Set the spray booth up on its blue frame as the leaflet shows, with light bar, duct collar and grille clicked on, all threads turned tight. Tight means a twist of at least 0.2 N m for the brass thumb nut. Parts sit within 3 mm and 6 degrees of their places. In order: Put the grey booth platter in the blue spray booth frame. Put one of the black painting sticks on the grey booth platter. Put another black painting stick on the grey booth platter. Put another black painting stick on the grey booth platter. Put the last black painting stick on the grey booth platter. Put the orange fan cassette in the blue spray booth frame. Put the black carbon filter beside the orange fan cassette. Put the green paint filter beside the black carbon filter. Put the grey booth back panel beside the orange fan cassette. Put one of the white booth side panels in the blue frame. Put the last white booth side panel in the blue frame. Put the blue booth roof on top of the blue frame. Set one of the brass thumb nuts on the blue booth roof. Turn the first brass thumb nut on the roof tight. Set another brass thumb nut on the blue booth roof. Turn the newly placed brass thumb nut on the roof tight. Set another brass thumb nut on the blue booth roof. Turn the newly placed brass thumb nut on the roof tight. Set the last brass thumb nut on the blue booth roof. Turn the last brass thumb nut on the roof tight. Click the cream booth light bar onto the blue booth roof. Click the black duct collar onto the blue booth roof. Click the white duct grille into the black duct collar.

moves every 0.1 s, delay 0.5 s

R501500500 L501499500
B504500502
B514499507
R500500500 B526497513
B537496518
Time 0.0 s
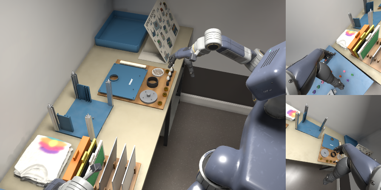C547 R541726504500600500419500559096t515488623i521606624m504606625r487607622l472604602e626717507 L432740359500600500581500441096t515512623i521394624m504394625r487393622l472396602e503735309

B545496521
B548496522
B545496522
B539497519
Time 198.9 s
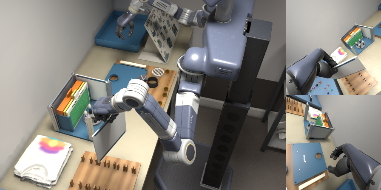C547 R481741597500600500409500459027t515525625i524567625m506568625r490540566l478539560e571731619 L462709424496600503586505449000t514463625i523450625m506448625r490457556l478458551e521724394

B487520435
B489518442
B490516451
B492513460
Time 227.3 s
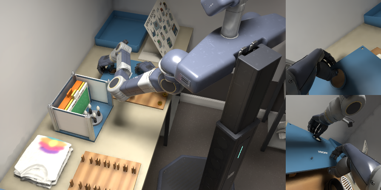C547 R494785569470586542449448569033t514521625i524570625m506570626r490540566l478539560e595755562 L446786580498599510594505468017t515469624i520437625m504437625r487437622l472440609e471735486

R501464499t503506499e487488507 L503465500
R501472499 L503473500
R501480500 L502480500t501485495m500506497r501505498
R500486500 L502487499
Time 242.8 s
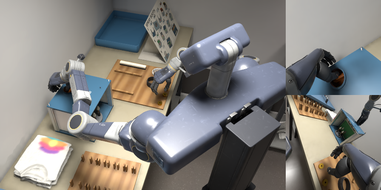C547 R521787528496600501408497460038t515520624i524574625m506574626r490540566l478539560e614726508 L398762514498599513594507465032t515477624i521430625m504430625r488429621l473427609e442720420

R501504499
hold
hold
hold
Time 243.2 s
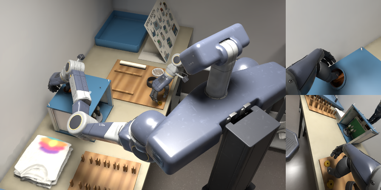C547 R521797528500600500411500454038t515520624i524574625m506574626r490540566l478539560e609729508 L398762514498599513594507465032t515477624i521430625m504430625r488429621l473427609e442721420

R500499499
hold
hold
hold
hold
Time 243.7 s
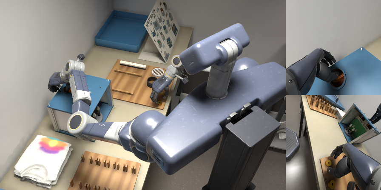C547 R521798528500600500412500453038t515520624i524574625m506574626r490540566l478539560e609730508 L398762514498599513594507465032t515477624i521430625m504430625r488429621l473427609e442721420

R500499498
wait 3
R500506499
R500513499501501500500
R500514499
R500511499500500500500
R500507499
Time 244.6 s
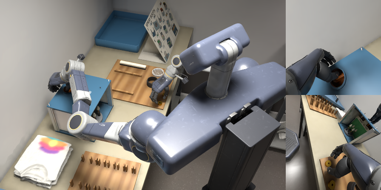C547 R521798528500600500412500453038t515520624i524574625m506574626r490540566l478539560e609730508 L398762514498599513594507465032t515477624i521430625m504430625r488429621l473427609e442721420

R500504499
hold
hold
hold
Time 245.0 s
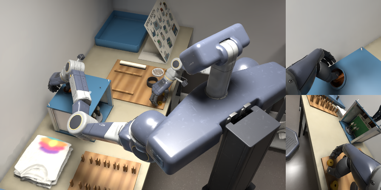C547 R521804528500600500412500453038t515520624i524574625m506574626r490540566l478539560e607733507 L398762514498599513594507465032t515477624i521430625m504430625r488429621l473427609e442721420

Rt500505500i500495500m500494500
hold
Rt500505500i500495500m500494500
Rt500504500i500495500m500494500
Rt500503500i500495500m500494500
Rt500503500i500495500m500494500
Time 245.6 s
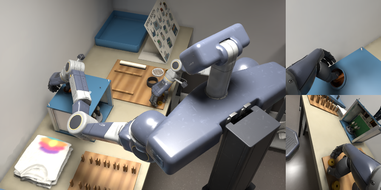C547 R521805528500600500412500453038t515520624i524573625m506574626r490540566l478539560e607734507 L398762514498599513594507465032t515477624i521430625m504430625r488429621l473427609e442721420

Rt500504500i500495500m500494500
Rt500499500i499495500m500494500
Rt500503499i499499499m500498498
R501500499t501509498i499498499m500498498r500500497l501501498
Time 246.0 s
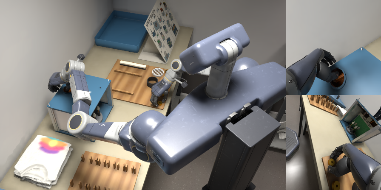C547 R521805528500600500412500453024t515527624i524566625m506565626r490540566l478539560e607734507 L398762514498599513594507465032t515477624i521430625m504430625r488429621l473427609e442721420

Rt501511497
Ri500496499m500496499r500500497l501500497
Rt500508498m500495498r500500497l500500498
Rr500500497l500500498
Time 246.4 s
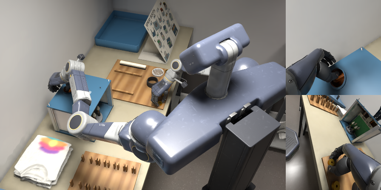C547 R520805528500600500412500453019t515526625i524562626m506559626r490540566l478539560e607734507 L398762514498599513594507465032t515477624i521430625m504430625r488429621l473427609e442721420

Ri499495499r500500497l500500498
R500495499 L501495498
R501488499r500501497l500501498e501492504 L501488498
R501480499e503488506 L501479498
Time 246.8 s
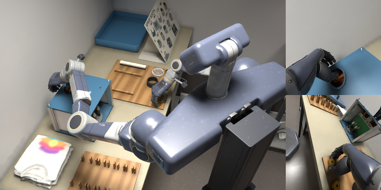C547 R521805528500600500412500453018t515529624i524563625m507561626r490540562l479539556e607734507 L398762514498599513594507465032t515477624i521430625m504430625r488429621l473427609e442721420

R501473499r500501498l500501498e504487506 L502471498
R501468499e505486506 L507471495
R500466499r499501498l500501498e504485507 L515477489
R500466499e502485507 L520485485
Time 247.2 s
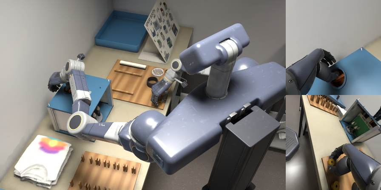C547 R521803528500600500412500453018t515528624i524562626m507560625r490540559l479540554e608732507 L398760514498599513594507465032t515477624i521430625m504430625r488429621l473427609e441720420

R500466499e502484506 L521493484
R500467499e502483506 L518499486
R501467498 L513501489
R500467499 L508500493
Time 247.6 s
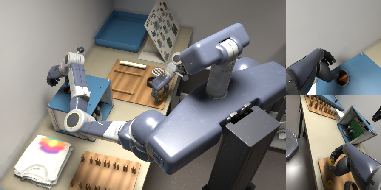C547 R521790528500600501412500453018t515528624i524562626m507560625r490541557l478541552e611726510 L401748512498599514594507465032t515477624i521430625m504430625r488429621l473427609e439717418

R500467499 L506499496
R500467499 L504500497
R501466499e499482505
R500468499e499481505
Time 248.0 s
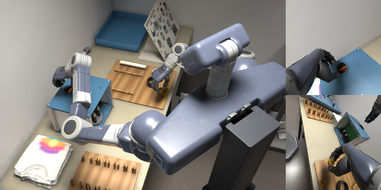C547 R521775528500600500412500453018t515528624i524562626m507560625r490542556l478542551e613718512 L409747506498599514594507465032t515477624i521430625m504430625r488429621l473427609e438720413

R500472499e498485504 L500499499
R500477498e498489503
R500484499
R501490499
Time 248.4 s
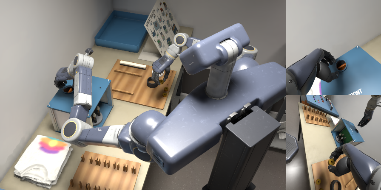C547 R521761528500600500412500453018t515528624i524562626m507560625r490542556l478542551e614712513 L410747505498599514594507465032t515477624i521430625m504430625r488429621l473427609e438720412

R501494499t502508498r500501500
R500496499
R500498499
hold
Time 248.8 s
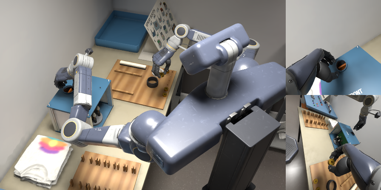C547 R521751528500600500412500453018t515528624i524562626m507560625r490542556l478542551e614706515 L410747505498599513594507465032t515477624i521430625m504430625r488429621l473427609e438720412

hold
hold
hold
L499500498
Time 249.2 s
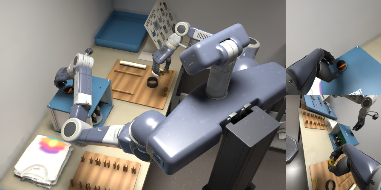C547 R521749528500600500412500453018t516528624i524562626m507560625r490542556l478542551e613706515 L410747505498599513594507465032t515477624i521430625m504430625r488429621l473427609e438720412

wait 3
Rt500508498m499497499 B501500503
B502498511
B504497522
B507495533
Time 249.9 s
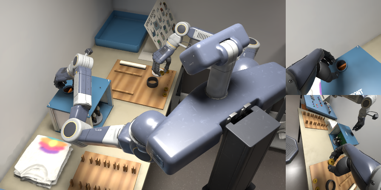C547 R521749528500600500412500453018t516528624i524562626m507560625r490543556l478542551e613706515 L410747505498599513594507465032t515477624i521430625m504430625r488429621l473427609e438720412

B510494544
B512493553
B514492561
B515491567
B516490572
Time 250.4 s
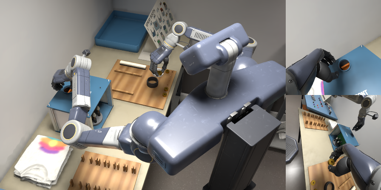C547 R515749527500600500414500449017t515528624i524563626m506560625r490543556l478542551e606706520 L405747499497599513595507470032t515477624i521430625m504430625r488429621l473427609e437720407

B516490575
B516490576
B516490575
B516490573
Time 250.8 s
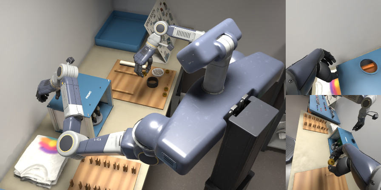C547 R492749525500600500424500435017t515529624i524563626m506560625r490543556l478542551e582706534 L389747478495599513599507487032t515477624i521430625m504430625r488429621l473427609e436720392

B516491568
B514492562
B512493554
B510494546
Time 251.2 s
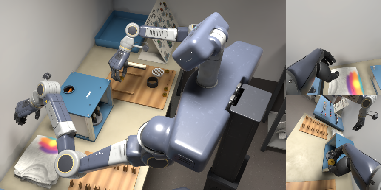C547 R464749515500600500441500419017t515529624i524563626m506560625r490543556l478542551e549706545 L374747446492599511599507510032t515477624i521430625m504430625r488429621l473427609e440720372

B508495536
B505496524
B502498512
hold
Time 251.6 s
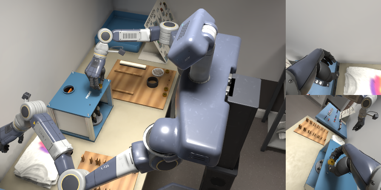C547 R440749501500600500459500409017t515529624i524563626m506560625r490543556l478542551e519706548 L367747416490599509595507530032t515477624i521430625m504430625r488429621l473427609e446721357

hold
hold
hold
hold
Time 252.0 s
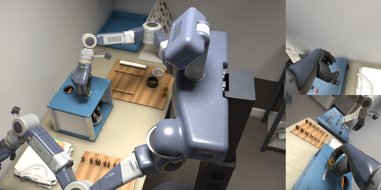C547 R431749493500600500468500405017t515529624i524563626m506560625r490543556l478542551e507706547 L366747400489599509592507539032t515477624i521430625m504430625r488429621l473427609e450721352

R498493499500503500500 L503500502500503501500t500501500i500499500m500499500r500499500l500499500
R495485498500506500500 L507499505501506501500
R490478497500509500500 L511499509501509502500
R485473496500512500500 L513500512501512503500
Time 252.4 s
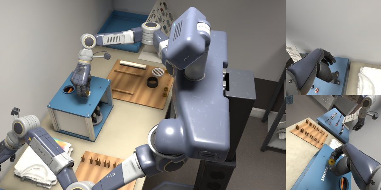C547 R431749493500600500468500405017t515529624i524563626m506560625r490543556l478542551e507706547 L366747400489599508592507539032t515477624i521430625m504430625r488429621l473427609e450721352

R477473495500514500500e484479494 L515501515501515503500
R470477494500516501500t500508498i499495498e480477491 L516500517502517503500
R464484493500517501500 L516501517502517503500
R460489493500518500500 L516501517502517503500
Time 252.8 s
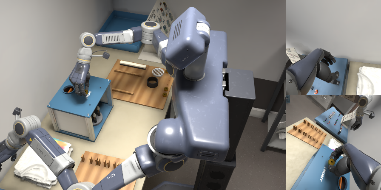C547 R429745493500600500462500408017t515529624i524563626m506560625r490543556l478542551e506703547 L368747402489599510594507533034t515478624i521429625m504429626r488428621l473427609e451722350

R457495492500517500500 L517501517502517503500
R456500491501517501500e470491477 L517500517502518503500e507505493
R460508492501517501500e474494478 L517501517501518503500e506504493
R466515494500516501500e478501480 L517500517501517503500e506505495
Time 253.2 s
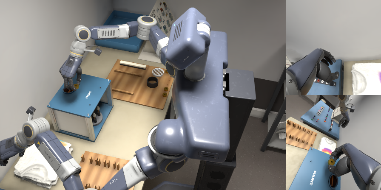C547 R417734491500600500442500418017t515529624i524562625m506560625r490543556l478542551e499694544 L374747409487598514599512511034t515478624i521429625m504429626r488428621l473427609e455727346

R474526496500514501500e483508484 L517500518502517503500e505506497
R482534497501511501500 L517500518502517503500e505505497
R492533499501507501500 L516501518502517503500e504504498
R499528500 L516500518502517504500e503503499
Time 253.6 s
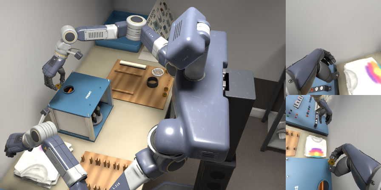C547 R398733487500600500423500437017t514529624i524562625m506560625r490543556l478542551e486690534 L381748418487597520597517484034t515478624i521429625m504429626r488428621l473427609e459730343

R502520500 L517500518502517504500
R502512500 L517500518502518503500
R502507500 L516501518502518503500
R501505500 L516501518502517503500
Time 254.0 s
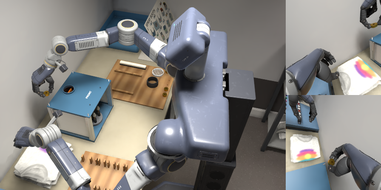C547 R387745485500600500412500452017t514529624i524562625m506560625r490543556l478542551e481694529 L388748426488596525589522460034t515478624i521429625m504429626r488428621l473427609e461732341

L516500518501517503500
L516500517501517503500
L517500517502517503500
L516500517502516503500e496500507
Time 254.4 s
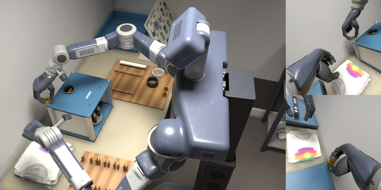C547 R387753485500600500412500453017t514529624i524562625m506560625r490543556l478542551e481698529 L395749434491595531574527438034t515478624i521429625m504429626r488428621l473427609e462734341

L510500510501510502500e496498505
hold
L501500500
hold
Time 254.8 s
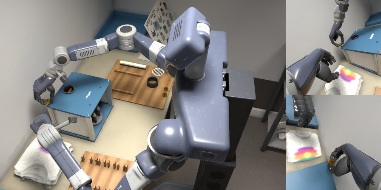C547 R386754486500600501412500453017t514529624i524562625m506560625r490543556l478542551e481698529 L402749442495594535554532422034t515478624i521429625m504429626r488428621l473427609e461735344

hold
hold
L508500507501508501500
L514500515501515503500
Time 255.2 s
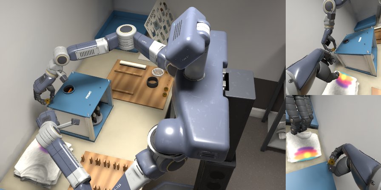C547 R386754486499600501412500453017t514529624i524562625m506560625r490543556l478542551e481698529 L405749446497593536543534416034t515478624i521429625m504429626r488428621l473427609e460734345

L516500519501517504500
L516500519502517503500
L517501518502518503500
L517501517502518504500
L516500518502517503500e491495517
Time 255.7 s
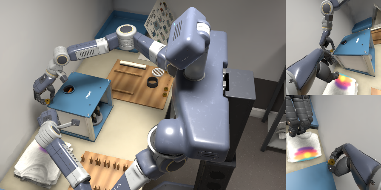C547 R386754485499600501412500453017t514529624i524562625m506560625r490543556l478542551e481698529 L408750449499593537533536412034t515478624i521429625m504429626r488428621l473427609e459735347

L516500518501517503500
L516500517501517503500
L515501517501516503500
L513504514501513503500
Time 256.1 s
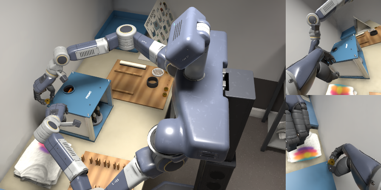C547 R386754486499600501412500453017t514529624i524562625m506560625r490543556l478542551e481698529 L415750457505592539506539408034t515478624i521429625m504429626r488428621l473427609e457735354

L510507510501510502500
L506514505
L503520501501502500500
L502518499
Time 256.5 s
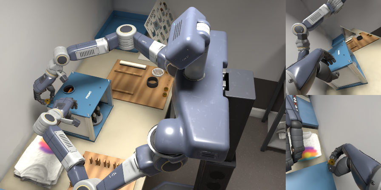C547 R386754486499600501412500453017t514529624i524562625m506560625r490543556l478542551e481698529 L422751465511592539480540411034t515478624i521429625m504429626r488428621l473427609e453733363

L501512499
L501510499
L501508499
L501506499
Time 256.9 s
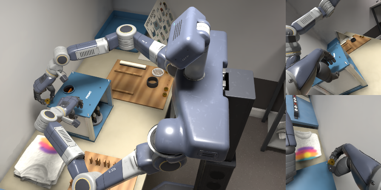C547 R386754486499600501412500453017t514529624i524562625m506560625r490543556l478542551e481698529 L425757469513591539471541413034t515478624i521429625m504429626r488428621l473427609e453735367

L501506499e498498500
Rt502508498 Le498498500
hold
L501505500498500500500
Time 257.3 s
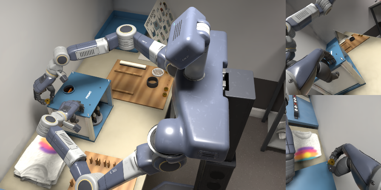C547 R386754486499600501412500453017t514529624i524562625m506560625r490543556l478542551e481698529 L425762468513591539471541414034t515478624i521429625m504429625r488428621l473427609e455737368

hold
Lm499501501
hold
hold
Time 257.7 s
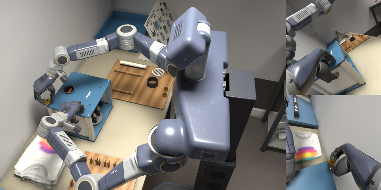C547 R387754485499600501412500453017t515529624i524562625m506560625r490543556l478542551e481698529 L425762468513591540471542414035t515478624i521428625m504428625r488428621l473427609e455737367

R501500500 Lm499502501
R502501500500500501500
R502501499 Lm500502502
R501502500
R500502500
R500502500
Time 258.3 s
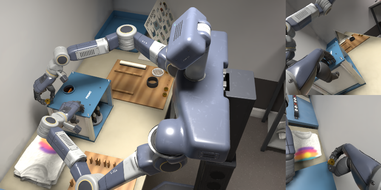C547 R387754485499600501412500453017t515529624i524562625m506560625r490543556l478542551e481698529 L425762468513591540471542414034t515478624i521429625m504428625r488428621l473427609e455737367

R501501499
R502500499
R502500500t500508498i499494498
R501500502
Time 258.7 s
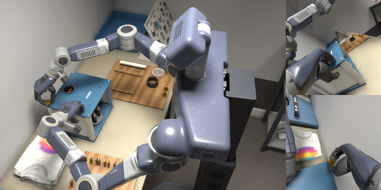C547 R387755485499600501412499453017t515529624i524562625m506560625r490543556l478542551e481699530 L425762468513591540471542414034t515478624i521429625m504429625r488428621l473427609e455737367

R500501502
R499501501
R500501500 Lm500501500
R500501499
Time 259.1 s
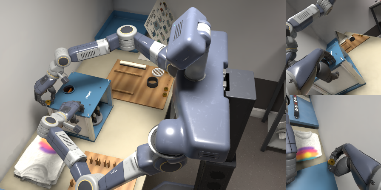C547 R387755485499600501412499453017t515529624i524562625m506560625r490543556l478542551e481699530 L425762468513591540471542414034t515478624i521429625m504429626r488428621l473427609e455737367

R501501499
R502501499
R503500500
R502500501
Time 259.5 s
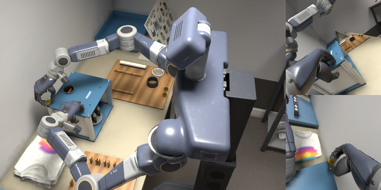C547 R387756485499600501412499453017t515529624i524562625m506560625r490543556l478542551e481700529 L425762468513591540471542414034t515478624i521429625m504428626r488428621l473427609e455737367

R501500501
R500501501 Lm499502501
hold
R501502500
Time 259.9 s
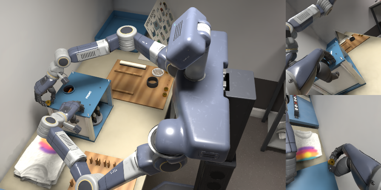C547 R387756485499600501412499453017t514529624i524562625m506560625r490543556l478542551e481700530 L425762468513591540471542414034t515478624i521429625m504428625r488428621l473427609e455737367

R501503500
R501503500
R501502500t502507499
hold
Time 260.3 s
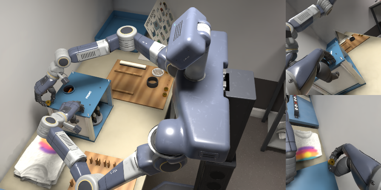C547 R387757485499600501412499453017t514529624i524562625m506560625r490543556l478542551e481700529 L425762468513591540471542414034t515478624i521429625m504428625r488428621l473427609e455737367

R501501501 Lm500502501
hold
hold
hold
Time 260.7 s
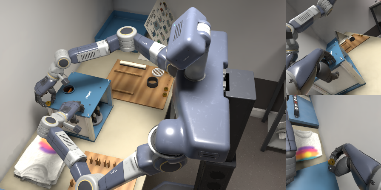C547 R387758485498600501412499453017t515529624i524563625m506560625r490543556l478542551e481701529 L425762468513591540471542414034t515478624i521429625m504428625r488428621l473427609e455737367

R501501500500514500500 Lm500502501
R501501500500529500500
R501501500499532501500t501506499i499496499m500498499e496485497
R501501500499521501500t501502500i500498500m500499500
R500500500500508500500t500499500i500501500m500501500
R500500500500502499500t500498500i500502500m500502500
R501500500500500499500t500497500i500504500m500503500
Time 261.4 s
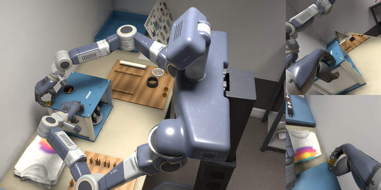C547 R387758485499600501404499473017t515529624i524562625m506560625r490543556l478542551e481697530 L425762468513591540471542414034t515478624i521429625m504429625r488428621l473427609e455737367

R501499499t500496500i500504500m500505500
R500498499499500499500t501495500i500506500m500509500r500498503l500500502
Ri500505500r500498506l500499503
Rr500498506l501498506
